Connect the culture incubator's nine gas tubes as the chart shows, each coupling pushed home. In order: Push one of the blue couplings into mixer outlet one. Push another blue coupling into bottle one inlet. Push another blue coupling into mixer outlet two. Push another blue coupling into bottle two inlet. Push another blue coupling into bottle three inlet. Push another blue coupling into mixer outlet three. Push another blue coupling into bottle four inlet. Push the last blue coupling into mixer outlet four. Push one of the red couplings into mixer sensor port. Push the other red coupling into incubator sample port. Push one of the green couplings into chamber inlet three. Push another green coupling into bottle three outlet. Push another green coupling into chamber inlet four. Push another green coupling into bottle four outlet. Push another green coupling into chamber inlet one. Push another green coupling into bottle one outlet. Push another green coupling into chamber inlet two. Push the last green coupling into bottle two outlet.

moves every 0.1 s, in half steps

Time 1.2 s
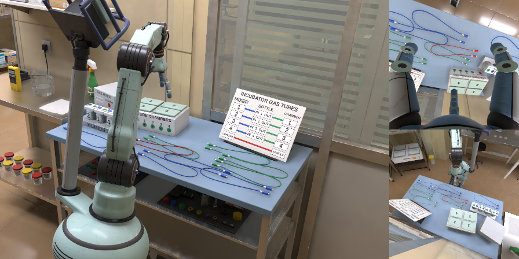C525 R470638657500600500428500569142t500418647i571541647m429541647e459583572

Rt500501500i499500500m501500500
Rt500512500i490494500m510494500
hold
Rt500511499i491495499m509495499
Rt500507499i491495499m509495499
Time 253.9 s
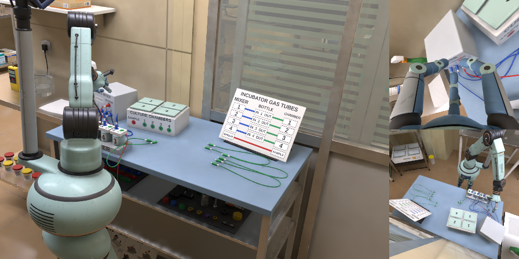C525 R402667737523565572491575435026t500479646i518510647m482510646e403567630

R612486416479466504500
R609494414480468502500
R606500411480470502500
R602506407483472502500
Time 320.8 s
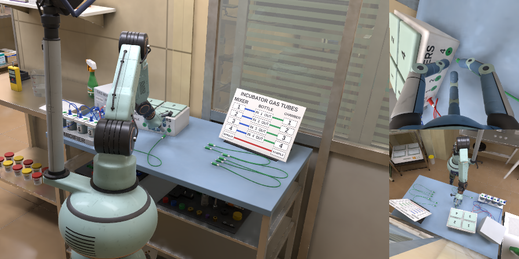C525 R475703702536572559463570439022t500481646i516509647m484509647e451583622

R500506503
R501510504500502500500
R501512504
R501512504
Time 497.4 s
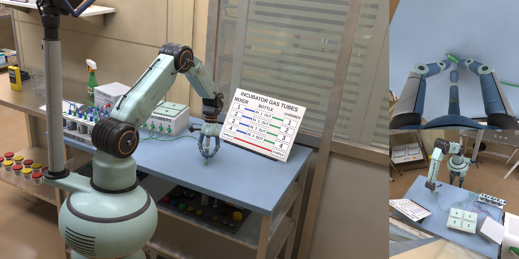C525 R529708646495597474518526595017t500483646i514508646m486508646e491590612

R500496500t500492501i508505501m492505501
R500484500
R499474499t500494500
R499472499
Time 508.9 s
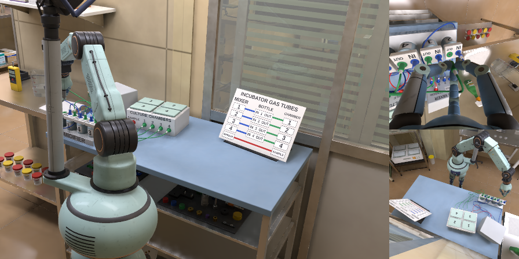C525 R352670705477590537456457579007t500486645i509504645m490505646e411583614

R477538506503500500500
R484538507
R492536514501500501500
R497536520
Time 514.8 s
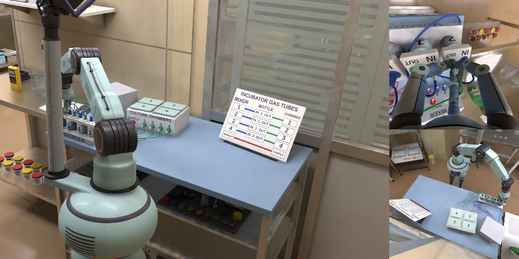C525 R352688716482592534455461580011t500485645i511505645m488506646e405601624

Rt500493502i509507502m492506501
R500498500m492505501
R500494500t500499501i503502501
R501488499m496503501
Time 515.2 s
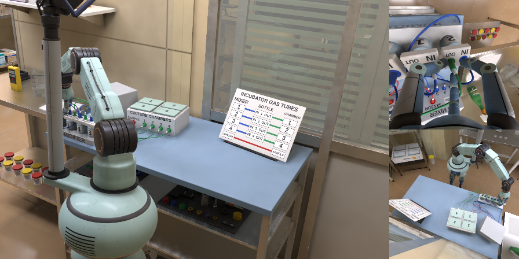C525 R352687716482592534455461580028t500478647i519511647m481511646e405601624

R504484493t500501500
R508484486i499499500
R514484477m499501501
R515480473
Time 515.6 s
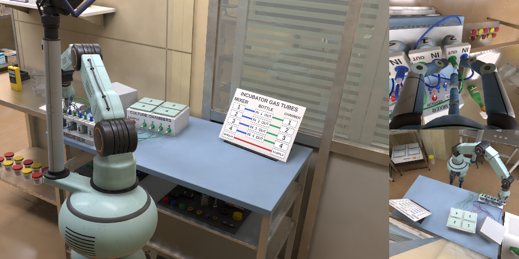C525 R353683713481592534455461580029t500479647i519511647m479513647e407596622

R511466480m502498500
R506450489
R506438491m503498499
R506432491
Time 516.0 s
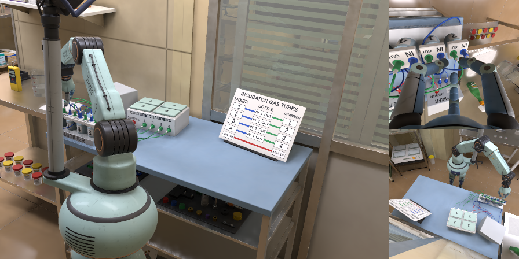C525 R355673709481592534455461580027t500479647i518510647m481511647e410589618

R504430493
R501438493
R501462496
hold
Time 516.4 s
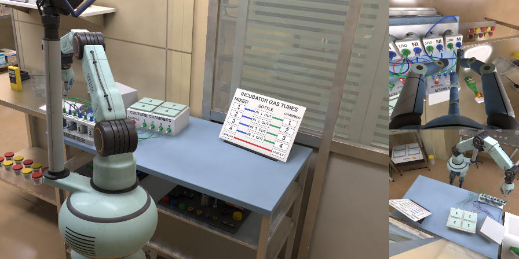C525 R356661708481592534455461580026t500479647i518510647m482511646e411584614

hold
hold
B500500501
B500500510
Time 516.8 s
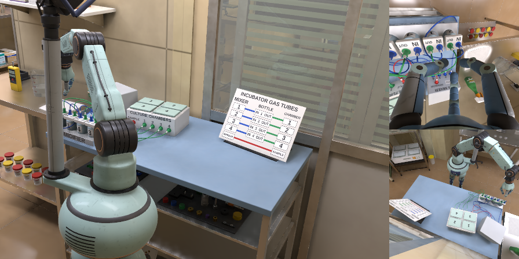C525 R356661708481592534454461580026t500479647i518510647m482511646e411584614

B500500527
B500500544
B500500556
B500500561
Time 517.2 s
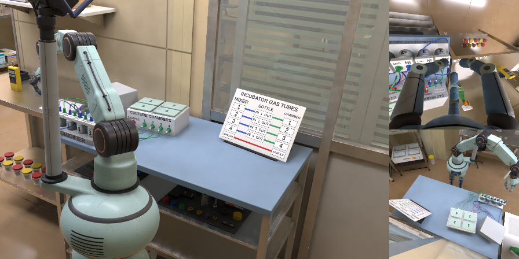C525 R335661693477592531444461573026t500479647i518510647m482511646e404584610

B500500560
B500500551
B500500537
B500500519
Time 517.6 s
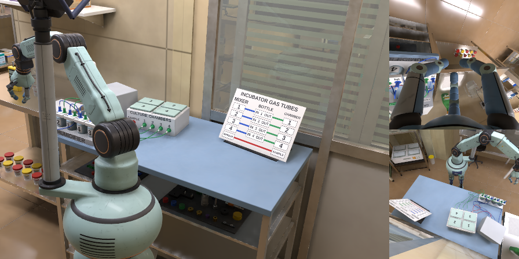C525 R316661677473592528434461565026t500479647i518510647m482511646e396584603

hold
hold
hold
hold
hold
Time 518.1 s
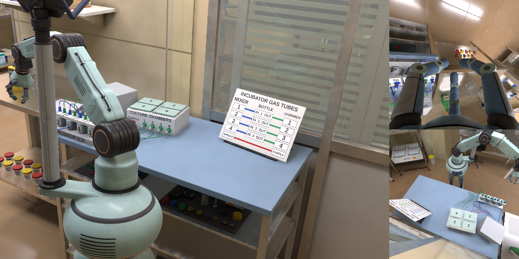C525 R316661677473592527434461564026t500479647i518510647m482511646e396584603

R508506502502494495500t500495500i504503500m496502500
R516516505504488486500
R523524508505482481500
R527528508505478476500i502501500
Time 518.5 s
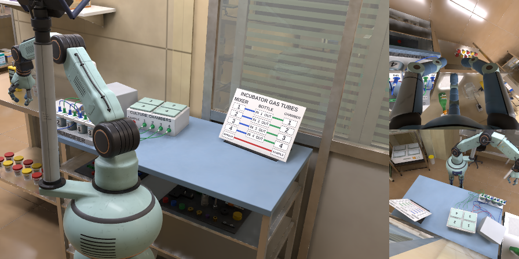C525 R319664678478594528426466558034t500474647i521513647m478512646e395585603

R535536510508472468500
R541542512509466463500
R541544512510464460500
R542544509509462458500
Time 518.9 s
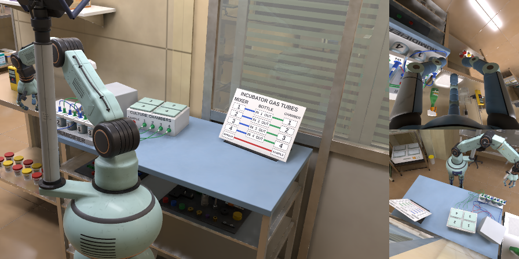C525 R328672680496595531408485536036t500474647i522513647m478513647e392589605

R539542508509464458500
R538542506508464457500
R535540506508464457500
R535540506508464457500
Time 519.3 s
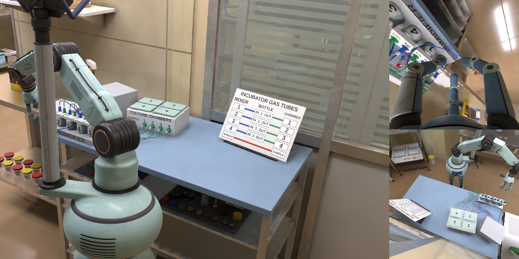C525 R337681682516591538401514509036t500474647i522513647m478513647e389594606

R533540507508464457500
R532540508506464458500
R530540509506464458500
R529542507505464456500
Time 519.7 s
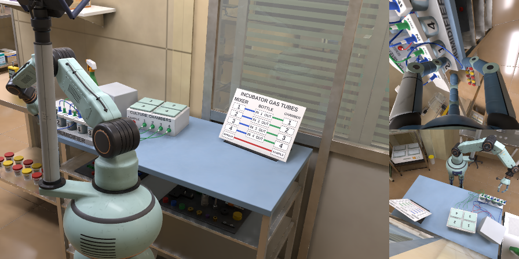C525 R345690684532581549412545484036t500474647i522513647m478513647e385599606

R526542506505466456500
R524546507505466456500
R521548509504466459500
R518546508504468459500
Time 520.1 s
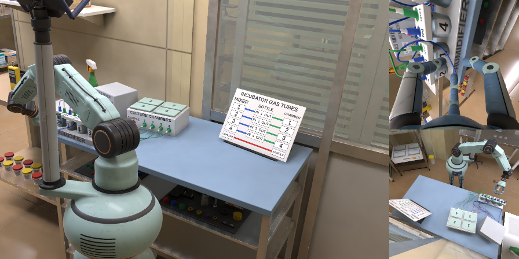C525 R350699686542567561438570466036t500474647i522513647m478513647e380606607

R517544506504470461500
R513538507503474469500
R510534506503480473500
R508526507503484480500
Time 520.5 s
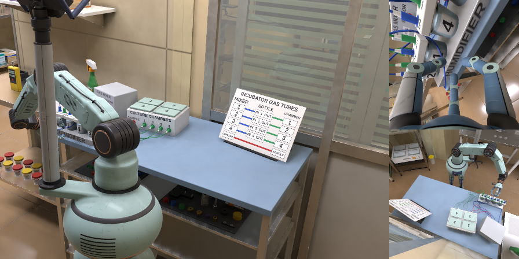C525 R353707688545554571465584458036t500474647i522513647m478513647e377614608

R506520506503488485500
R505512504501492490500
R501508502
hold
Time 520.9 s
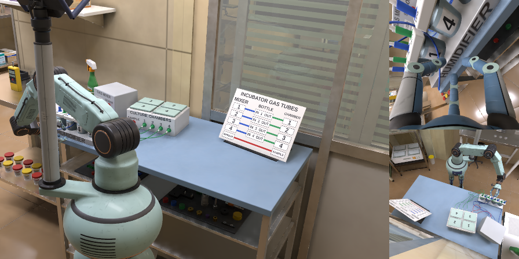C525 R354710689544550574475586457036t500474647i522513647m478513647e376617608

R500500500
hold
R503500501
R511500512
R521502521
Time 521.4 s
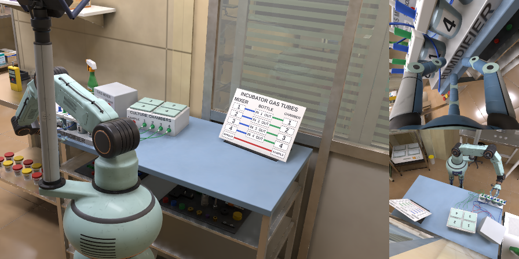C525 R356711691544550574474586457036t500474647i522513647m478513647e377617609

R521504521
R517502514
R511502508
R507500505
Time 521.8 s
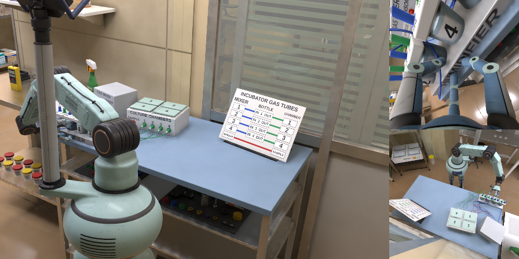C525 R359711693544550574474586457036t500474647i522513647m477513646e379617611

R508500507502500499500
R510500510
R513502511
R517502514i502498500
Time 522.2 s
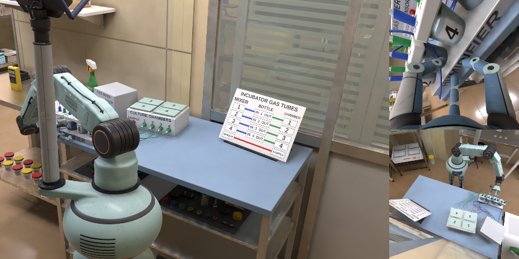C525 R359711693543550575475587457037t500474647i521515646m476515646e379616611

R520504519
R524504523i503496501m502496501
R528504526
R533504530m502493501
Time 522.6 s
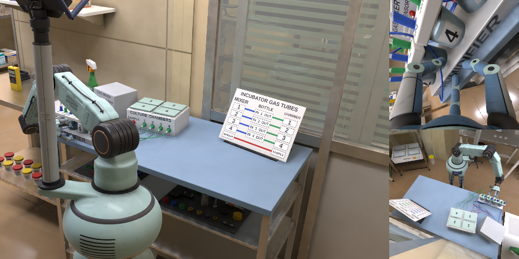C525 R361710695543550575475586456037t500474647i518517645m477518647e380615612

R536504532i506495503m502492500
R539504533
R540504535i509494504m502491499
R540502535i512493505m502490499
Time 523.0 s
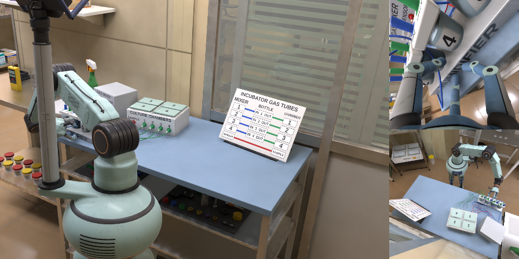C525 R366711699543551575474586456036t500474647i514519644m478517647e383615614

R541502537i515492505m502489499
R541502537i515490504m501489499
R540504535i514489503
R539504533i513488502
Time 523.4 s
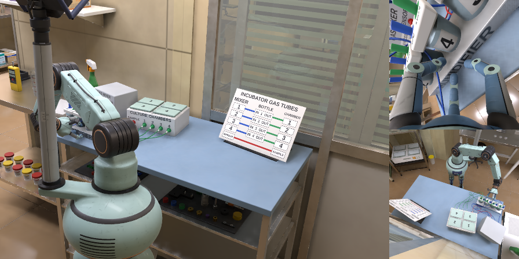C525 R371711702543551574474586456037t500474647i521519647m478512646e386614617

R535502531i511487501
R533502530i510486501
R529502527i509485500m500494500
R525502525i507484500
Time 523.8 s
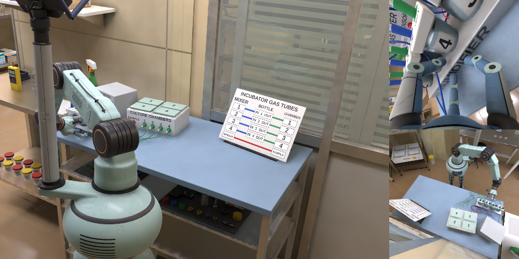C525 R375711705544551574474586456038t500474647i528515648m479511646e388614618

Ri505485499m499495500
R514502517i503487499m498496500
Ri501488499
Rm498498501
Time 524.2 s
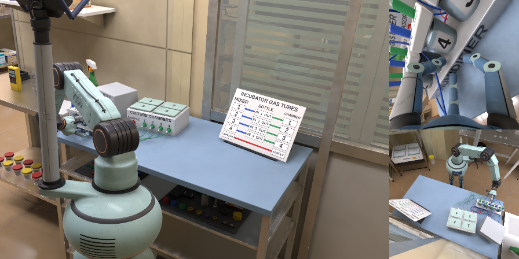C525 R376711706544550574474586457037t500474647i529511648m479509646e388615619

Ri499488498m497499501
Ri498489498m497500501
Ri497489497
Rt500495499i501492497m492504501
R502500503t500489499i507496497m485508501
R496498497500498500500t500490500i508498498m483510501
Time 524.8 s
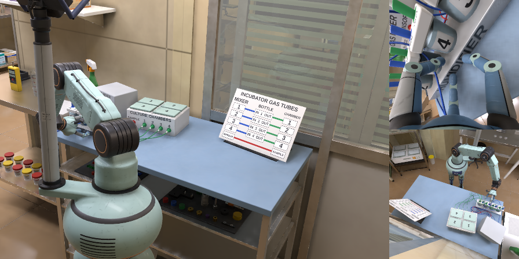C525 R376711706544550574474587457044t500469646i529509646m474512646e388615619

R498498497493498504500i507502499m490507500
R501496497486498508500i503507501m499503500
R503494501483498510500i499508501m503501500
R503494501483498510500i497508501m504500500
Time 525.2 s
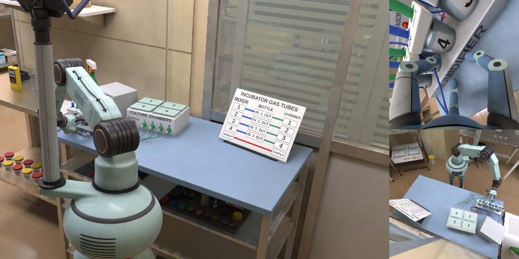C525 R376710706541558570471581450059t500463647i535513646m466519647e391610619

R503496501486500508500
R503496501490500506500
R504500503
R506502506
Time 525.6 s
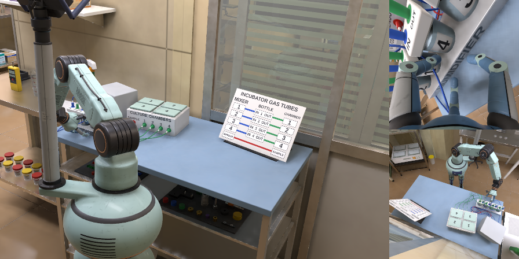C525 R376710706538565566468576443058t500463647i533518646m468519647e393608619

R505502509
R504500507
R505500504
R506500503
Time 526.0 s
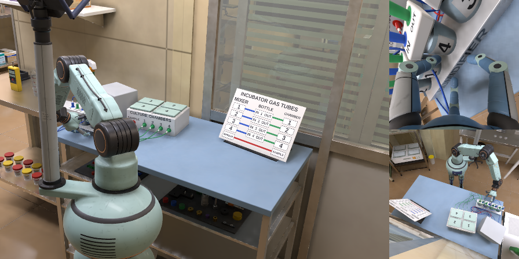C525 R377711707538565566468576443058t500463647i532518646m468519647e394608620

R508500502
R509500504
R515500506
R519500505t500498500
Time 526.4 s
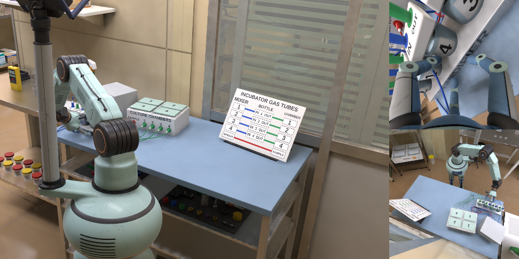C525 R378710707537565566468576443057t500465646i532519646m468519647e394608620

R525502509m500499500
R532502512t500495501
R540504514t500493502
R545504516t500491503m502496500
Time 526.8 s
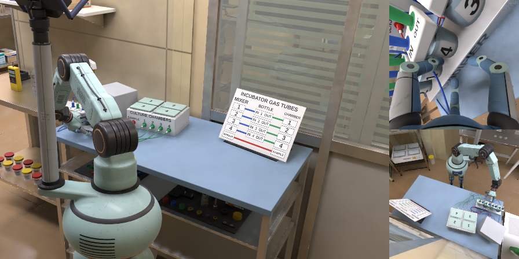C525 R380710708536565567469576443056t500470644i531522646m467522647e396606621

R549504518t500488503i502495501
R553506521t500485504i501494501m502494499
R553506521t500483504i501493501m502493499
R550504520t500481504m502492499
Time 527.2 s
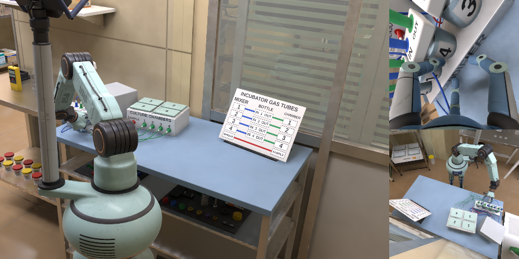C525 R385710710536565567469576442054t500472644i533520647m468522646e399605622

R547504519t500479505i500494500m501492500
R547502519t500478505m501492500
R544502517t500477504
R539502517t500476504i499500499m500493500
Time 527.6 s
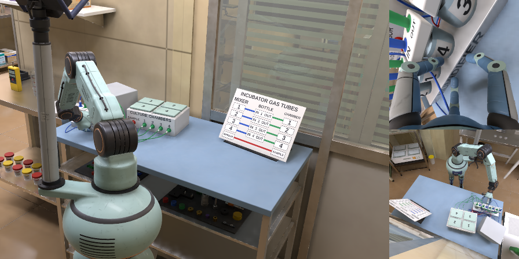C525 R391710712537565566469576442053t500469645i533515647m469518646e402605623

R531500515t500476503i499503499m499494500
R527500512t500476503m499496500
Rt500476503i500503500m498496500
Rt500476503m498497501
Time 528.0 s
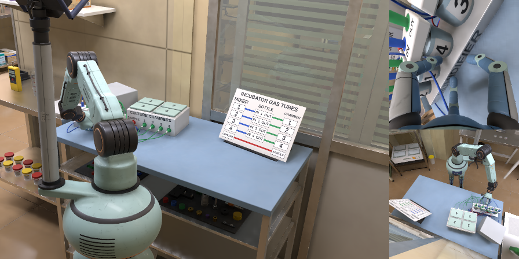C525 R393710712537565567469576443054t500466646i532518646m469516646e403604624

Rm498498501
Rm498499501
Rm498500500
Rm498501500
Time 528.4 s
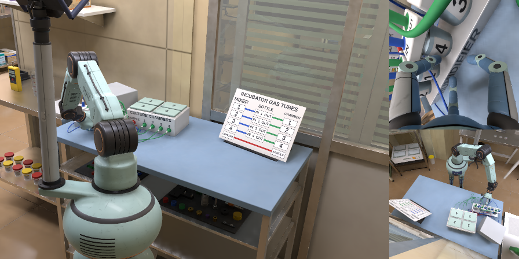C525 R393710713537565566469576443057t500464647i532518646m468515647e403605624

Rt500479501
R513500507t500496502i496498500m506499500
R503498501t500503501m506500500
R492498493t500504500i496498500m506499500
R485502490509504495500t500506499i496498500m505498499
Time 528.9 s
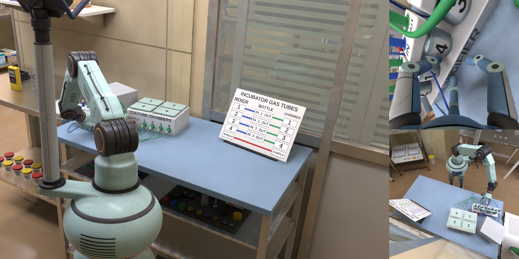C525 R393710712538565566468576443050t500466647i529517646m472515647e402605624

R481504490519504489500t500506499i496498500m503499500
R480504493523504487500t500507498i492495498m509496497
R479502496521504488500t500518493i478487490m523487489
R474502503t500506498i493496497m508496497
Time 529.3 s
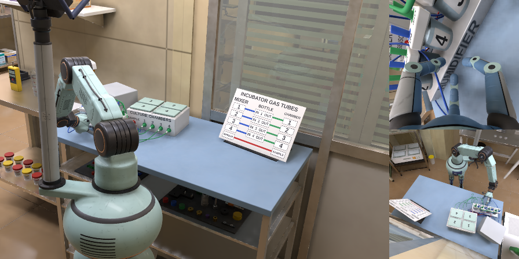C525 R389711711544551573473586456029t500476645i519511644m482511644e396611623

R472500511t500496502i505503502m494503503
R473500517
R478500519
R488502516t500498501
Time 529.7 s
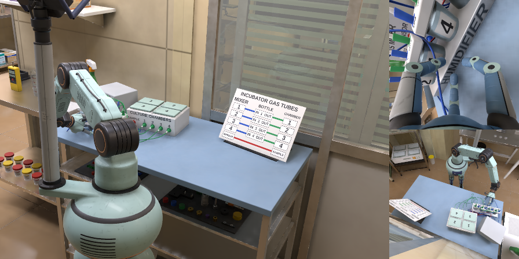C525 R383711714545550574474586457037t500472646i523513646m478513646e393616623

R494500515
R500500512
R505502509
R506500510
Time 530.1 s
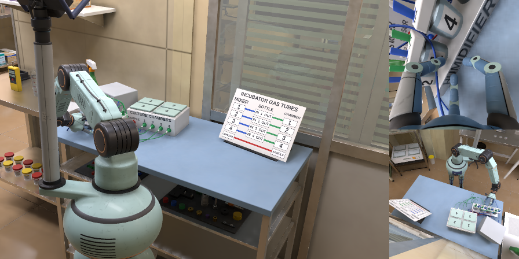C525 R383711716545550574474586457039t500472647i524514646m477514646e393617624

R510500513m499500500
R511500517
R512502518m497498501
R515502519
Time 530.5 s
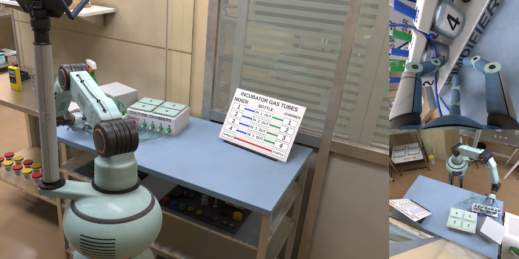C525 R383710717544551574474586457039t500472647i524514646m479518645e394617624

R515504519m496496503
R517504518
R517504518m495495504
Rm494493504
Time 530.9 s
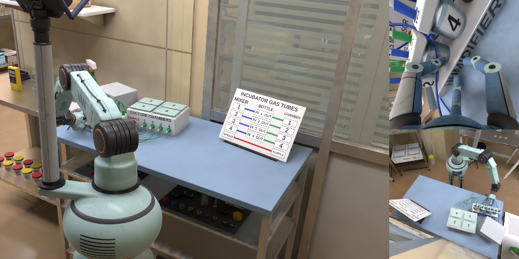C525 R383710718543551574474586456040t500473646i524514646m480521645e394617624

R513504516m493492504
Rt500498500m492490503
Rm492490503
R513504516m491489503
R515502519m490488503
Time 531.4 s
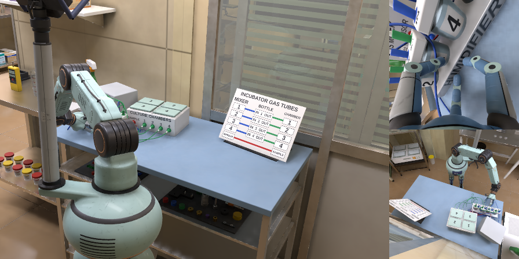C525 R384710718543551574474586456041t500472646i524514646m480520646e394617624

R517502523m490487503
R518502524503504498500m490486503
R518502524t500500501m490485503
R518502524m490484502
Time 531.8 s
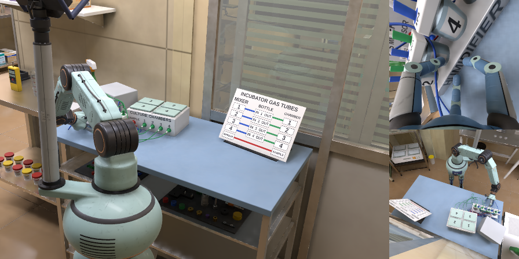C525 R384710720543551574474586456042t500472647i524514646m478520647e395617625

Rm490484501
Rm490483500
R512500518m491482500
R511500517m491481500
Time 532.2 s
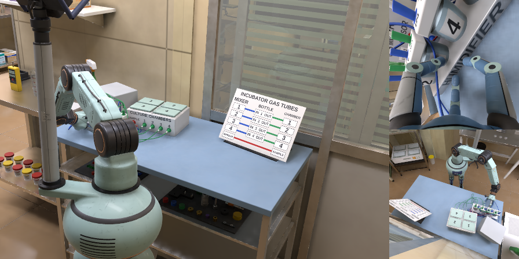C525 R385711721544551574474586456042t500472647i524514646m475519648e396618626

Rm491480499
Rm492479499
R508498514t500500499m492479498
R504496507m493479498
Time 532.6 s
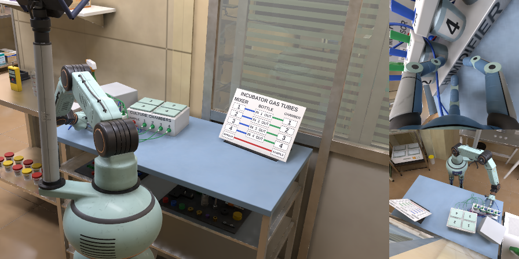C525 R385711720544551574475586456042t500472647i524514646m474516648e395618626

R499496498m494479498
R496494489m495481497
R492496477m496484496
R488496461m499492497
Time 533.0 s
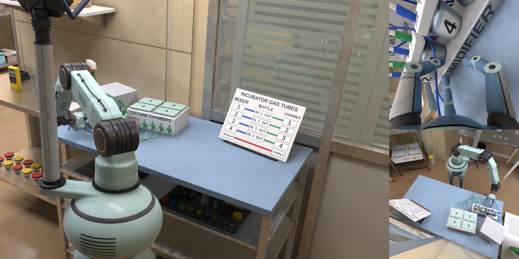C525 R384710717545550574474586457043t500472646i524514646m467495645e394616624

R485494444m505508501
R484490434m506515502
R483488429m506515502
R479478425m503509501
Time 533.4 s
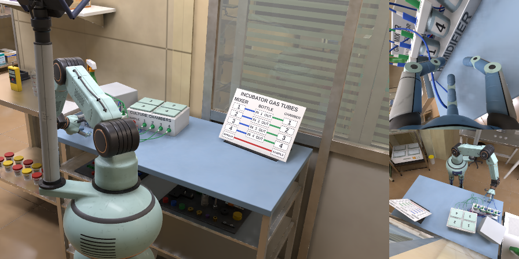C525 R380708702545550574474587458040t500472646i524514646m474509646e390610618

R475470422m503507500
R471462423
R468458431m501503500
R471458443
